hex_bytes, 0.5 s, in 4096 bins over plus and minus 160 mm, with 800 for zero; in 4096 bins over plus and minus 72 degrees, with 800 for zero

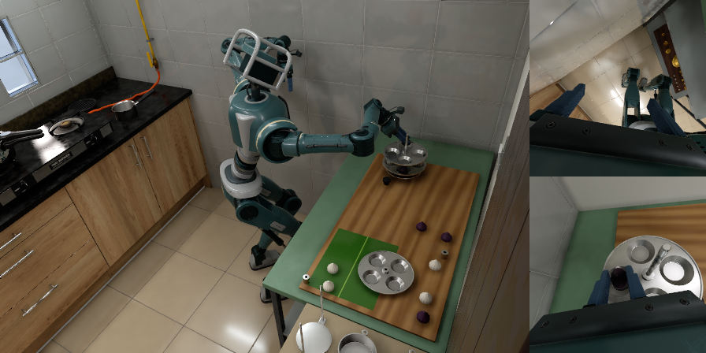R 494 1002 1453, 67 71 -21, -29 0 -96, 28. L 4 876 1861, 0 100 0, 28 0 -96, 110. Base. Camera 1143, -7 61 79, 99 12 0

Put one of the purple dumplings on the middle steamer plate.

77B801881800800800A00800800800800800800000800800800
